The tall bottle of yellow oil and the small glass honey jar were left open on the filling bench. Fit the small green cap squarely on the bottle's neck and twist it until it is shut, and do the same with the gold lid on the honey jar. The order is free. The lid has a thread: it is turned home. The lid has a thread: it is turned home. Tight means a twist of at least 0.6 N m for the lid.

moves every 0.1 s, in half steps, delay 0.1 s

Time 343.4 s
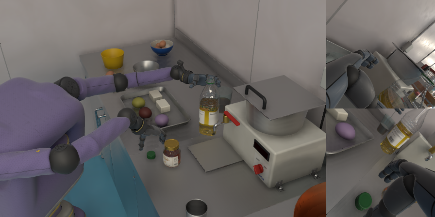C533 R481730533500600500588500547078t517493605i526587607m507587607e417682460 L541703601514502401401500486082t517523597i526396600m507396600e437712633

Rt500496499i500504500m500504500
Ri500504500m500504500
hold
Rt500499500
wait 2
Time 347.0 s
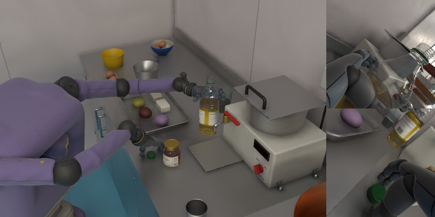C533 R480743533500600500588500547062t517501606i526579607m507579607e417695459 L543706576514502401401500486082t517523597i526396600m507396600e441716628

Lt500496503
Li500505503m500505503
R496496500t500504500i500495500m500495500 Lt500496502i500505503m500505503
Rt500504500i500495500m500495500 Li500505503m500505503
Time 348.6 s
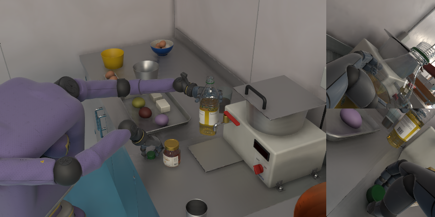C533 R480742533500600500588500547033t517512606i526560607m507560607e417694460 L544705576514502401401500486082t517514602i526416607m507416607e441716627

Rm500493499 Lm500511500
Li500522498
Lt501480504
Li500520498
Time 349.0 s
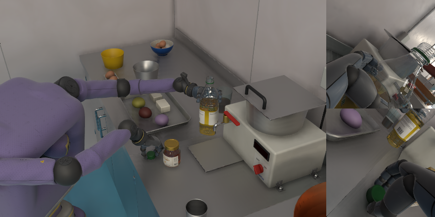C533 R480743533500600500588500547032t516511606i526559607m507559607e417694460 L544706576514502401401500486078t517513603i526419607m507419607e441716627

hold
hold
Rt500503500i500500499m500498500 Lt499480503i500519499
Rt501514498i500491497m500494498
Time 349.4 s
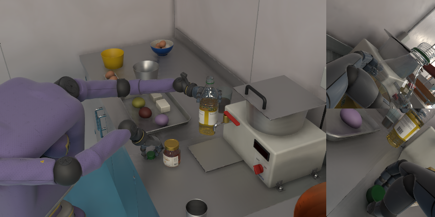C533 R480743533500600500588500547032t516511606i526559607m507559607e417694460 L544706576514502401401500486078t518513603i526419607m507419607e441716627

Rt502526494i500484493m500490496
Rt503533490i500478490m500487495
hold
Rt505532490
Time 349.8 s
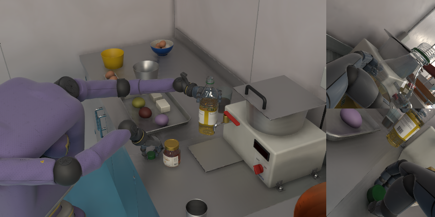C533 R480743533500600500588500547028t515514605i526558606m507558606e417694460 L544705576514502401401500486078t518512603i526419607m507419607e441716627

Ri500478490 Lt498481503
hold
L496496498
R496490498 L496492498t497482503
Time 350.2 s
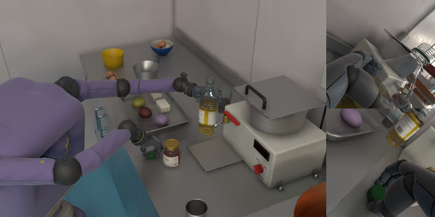C533 R480743533500600500588500547028t515515605i526558606m507558606e417694460 L544705576514502401401500486078t518512603i526419607m507419607e441716628

R496480498 L496486498
R495466496501500498500 L491476496500500500500
R491454491 L483464494
R483440479502498496500 L468458489499504497500
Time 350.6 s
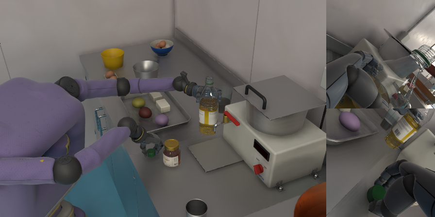C533 R480738533500600500588500547028t515515605i526558606m507558606e417692459 L543704575514502401401499486077t513512603i526419607m507419607e441715628

R476432467501496494500 L450462483500508500500
R468428452502496492500 L432468475500512500500t503483503i500520499
R461430442502496490500 L421474471500514500500
R459430437503494488500e477452416 L417482470500514500500t504484503m500509501
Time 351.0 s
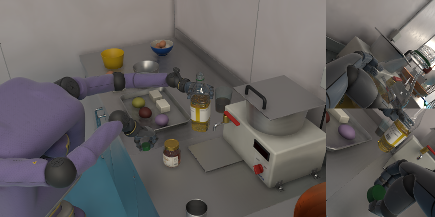C533 R474722523507600502587493549028t515515605i526558606m507558606e415683443 L529697570506502400400499494078t513512603i526419607m507419607e434709637

R457430436503492488500e472450418 L418482468498514499500e467502522
R457430436502494490500 L417486465498516499500e468516516
R457432436502494490500 L418488463501516498500e471510515
R458430434503494493500 L418488459501514498500t504484503e473504514
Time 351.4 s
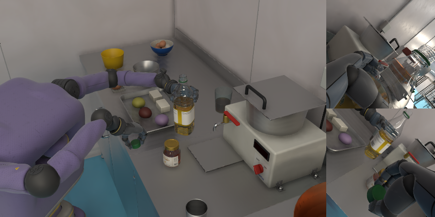C533 R466707509515599505583485553028t515515605i526558606m507558606e408674426 L512695562495501400400500505078t514512603i526419607m507419607e426710642

R458430434502494496500 L418488457498514499500e479498512
R458430434499494502500 L418492457498516499500
R460430435497494505500 L419494455501516498500
R461430437496494509500 L421494456500514500500
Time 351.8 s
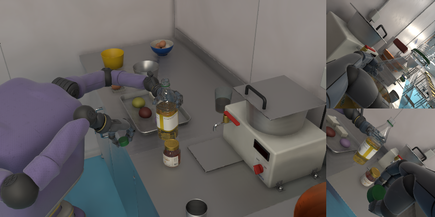C533 R457692495515599506581485557028t515515605i526558606m507558606e398668413 L495695553484501401401500516078t516513603i526419607m507419607e421710645

R459430437495494511500e468482469 L420494454500514500500
R459430437495492511500t506532490m500487496e471488473 L425494449500516500500t503485503
R461434437495494511500 L433494446500516500500
R467446447496496509500 L448494447500512500500
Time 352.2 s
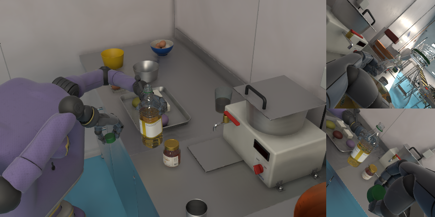C533 R449677481506600503579493561028t516514606i526558607m507558607e391664407 L479695541473501404404500527078t516513603i526419607m507419607e420707645

R475462459497496507500 L461496451500510500500
R480470466497496505500t505530491i500480491m500488496 L468496454500508500500
R482484476497498505500t504523495i500484494m500491497 L469496457501508498500
R486496482 L473494459501508498500e530504483
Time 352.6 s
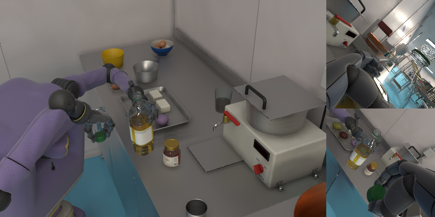C533 R445671474501600501577498563028t517514606i526558607m507558607e388662404 L472695531467500406406500533078t516513603i526419607m507419607e427703643

R489502486499498502500 L473494459501508498500e533506478
R492504489 L475494459500508500500e534498479
R494508495 L478494461500506500500e534494479
R496512498 L479494464500506500500e533494478
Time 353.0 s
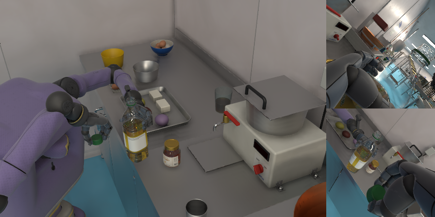C533 R443673471501600500577499564028t517514606i526558607m507558607e387663403 L467696521461501408408500539078t516513603i526419607m507419607e434703639

R496512498 L479490466498506499500e530504474
R496512498 L478492463500506500500e528526469
R496512500 L472498447500508500500e534562452
R497512501 L466502431500512500500e539582430
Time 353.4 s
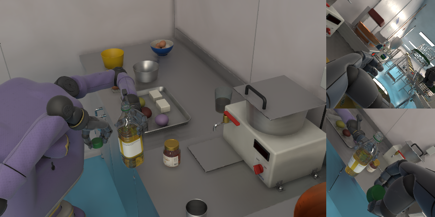C533 R443676471501600500577499564028t517514606i526558607m507557607e386665402 L462696512456500410410501544078t516513603i526419607m507419607e440709632

L463510423500514500500e539578421
R496500498 L463516423499514497500e536562420
L465524424499514497500e530550421
L467530425500514500500e525542423
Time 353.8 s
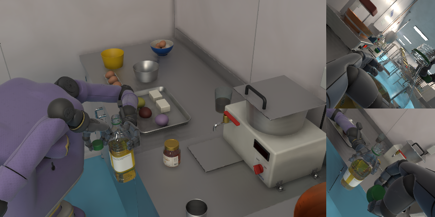C533 R443677471501600500577499564028t517514606i526558607m507557607e386665402 L455700496446500416416502554078t516513603i526419607m507419607e447724615

L469532426500514500500e521532426
R498498504 L500496504500500500500
hold
hold
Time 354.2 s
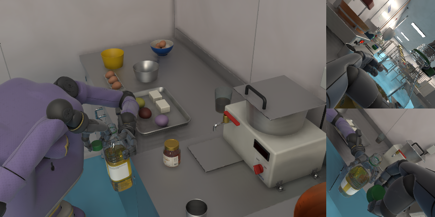C533 R443677471501600500577499564028t517514606i526558607m507557607e386665401 L453702492445501417417501555078t516513603i526419607m507419607e448725612

R497496501 L496490503
hold
hold
R496490500e505504503 L496486500e498498495
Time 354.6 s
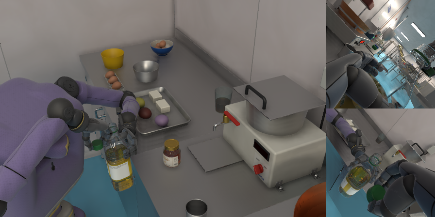C533 R443677471501600500577499564028t517514606i526558607m507557607e386665402 L454702493445501417417501555078t516513603i526419607m507419607e448725612

R495476502e507500508 L494472499e493492492
R494462504e507490512 L493458501e488480492
R495450502e506480516 L495446502499500497500e488470492
R496446500499500497500e504472515 L495442502e490466489
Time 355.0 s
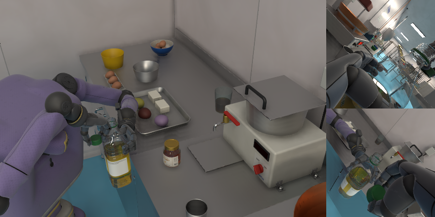C533 R443669472501600500577499564028t517514606i526558607m507557607e387662404 L453694493445501417417502555078t516513603i526419607m507419607e446721611

R498450499e500470513 L496446500e491464491
R497456501500500500500e499470513 L496454498e490464493
R498458499e497470512 L498456499e490462493
R498458499e498468510 L497454501e490462493
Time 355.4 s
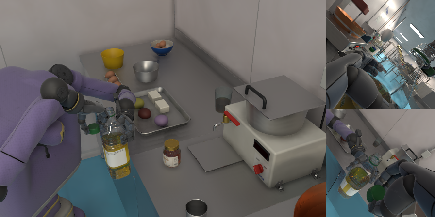C533 R443659471501600500577499564028t517514606i526558607m507557607e387655406 L453684493445501417417503555078t516513603i526419607m507419607e443713610

R497458501e497466512 L497454501e491464491
R497458501e499468511 L498456499e491468491
R501462498e499472511 L498460499e490470489
R501472498500500500500e497478507 L498470499e485474491
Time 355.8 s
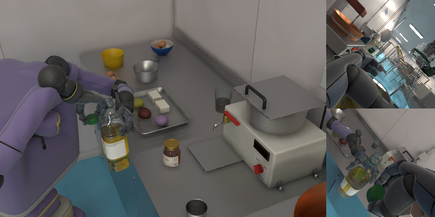C533 R443651471501600500577499564028t517514606i526558607m507557607e386648409 L453675493445501417417503555078t516513603i526419607m507419607e440706608

Re500492504 L498486499501500503500e486492491
R498498499 Le494504493
hold
Rt503524494
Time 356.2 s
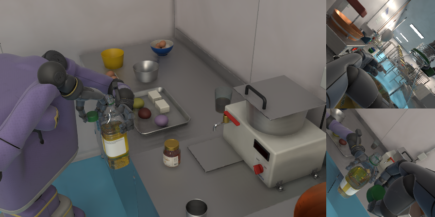C533 R444650471501600500577499564028t517514606i526558607m507557607e386647409 L454675493445500417417501555078t516513603i526419607m507419607e438706608

R495494502500500500500
hold
L495500497
L494506493500502500500
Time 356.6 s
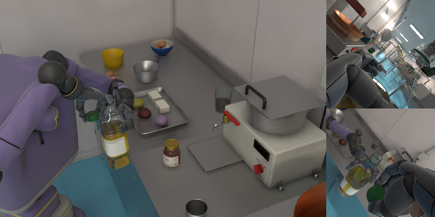C533 R443650471501600500577499564028t517514606i526558607m507558607e386647409 L454675492445500417417501555078t516513603i526419607m507419607e438706607

L491518487500504500500
L490528480500506500500
L488534474500506500500
L486532469500508500500
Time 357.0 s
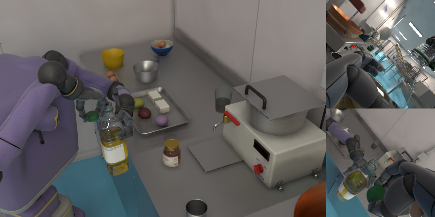C533 R443650471501600500577499564028t517514606i526558607m507558607e386647409 L452680489442500419419501558078t516513603i526419607m507419607e438707605

L482524463500508500500
L478512457502508501500
L478500452502508501500
L478494452500508500500
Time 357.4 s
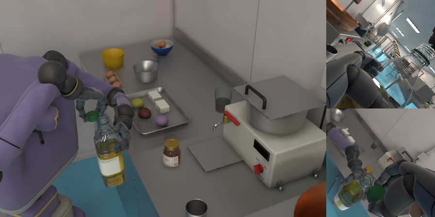C533 R443650471501600500577499564028t517514606i526558607m507558607e386647409 L448686479436500423423500564078t516513603i526419607m507419607e438711595

L481490460500506500500
L485486471
L489486481500502500500
L493488492
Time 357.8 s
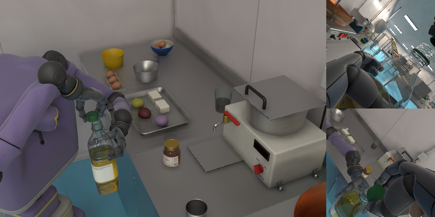C533 R443650471501600500577499564028t517514606i526558607m507558607e386647409 L445685472434500425425500566078t516513603i526419607m507419607e439712588

hold
L497492501
L497494501
hold
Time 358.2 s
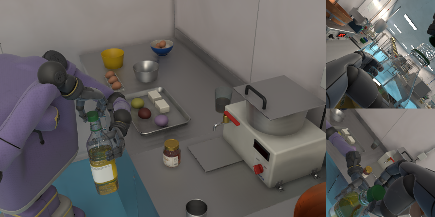C533 R443650471501600500577499564028t517514606i526558607m507558607e386647409 L445684471434500425425500566078t516513603i526419607m507419607e440711588

hold
hold
hold
hold
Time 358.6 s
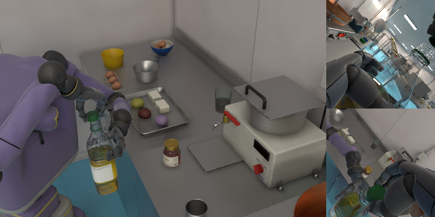C533 R443650471501600500577499564028t517514606i526558607m507558607e386647409 L445684471434500425425500566078t516513603i526419607m507419607e439711588

hold
R494506504509500491500 Lt504485503i499520499m499509501
R491512505516500479500
R488512497520500476500 L497496501
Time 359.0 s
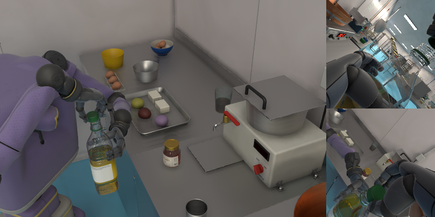C533 R443651472505600504577493564028t517514606i526558607m507558607e385648408 L445684472434500425425500566078t516513603i526419608m507419608e439711588

R487510494519500478500
R491508496511500485500
R496506500
R502504505500500500500
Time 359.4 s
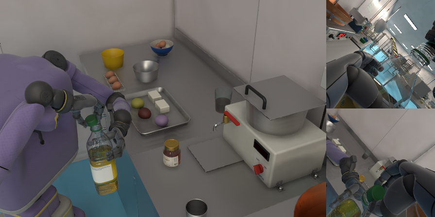C533 R442653471519597515574476562028t517514606i526558607m507558607e379657401 L445684471434500425425500566078t517513603i526419608m507419608e439712588

R503500508
R503498508
R504498506
R505498509496500503500
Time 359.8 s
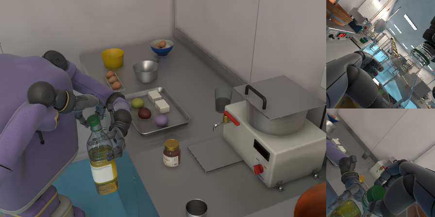C533 R443654472518597515575476562028t517514606i526558607m507558607e380658402 L445684471434500425425500566078t517513603i526419608m507419608e439711588

R505498509492500507500
R503498508489500515500
R502498505487500518500
R502500505484500519500
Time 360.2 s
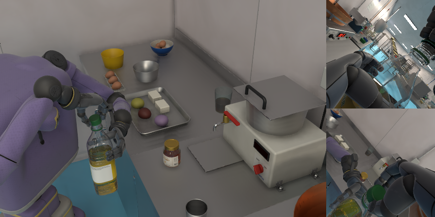C533 R444654473509599508576488564028t517514606i526558607m507558607e384653406 L445684471434500425425500566078t517513603i526419608m507419608e439712588

R500502504485500517500 L497494501
R496502500491500509500
R492504498496500503500
R493508497
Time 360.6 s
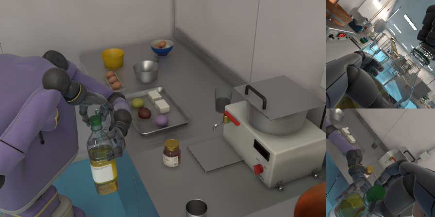C533 R444656473500600500577500564028t517514606i526558607m507558607e386650409 L445684472434500425425500566078t517513603i526419608m507419608e439711588

R496512500
hold
R497500501
Rt502525494
